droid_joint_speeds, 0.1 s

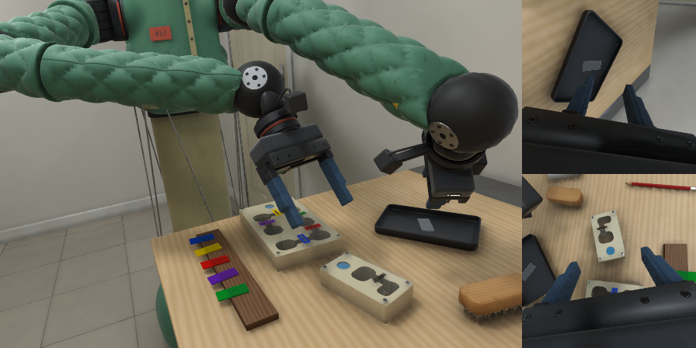R joints 79 16 -95 82 -132 56 -122, 951 125 107, 57 22 -79, 36 -93 0, 91. L joints 89 -14 127 39 29 98 48, 936 328 93, -62 33 -71, -63 33 70, 45. Torso joints 743. Camera 1385 -62 328, -92 22 -33, 26 96 -10

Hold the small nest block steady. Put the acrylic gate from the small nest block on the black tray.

[0.09, 0.05, 0.04, 0.11, 0.07, 0.09, 0.00, 0.14, 0.16, -0.05, -0.05, 0.10, 0.02, 0.10, -0.12, 0.31, -0.002]
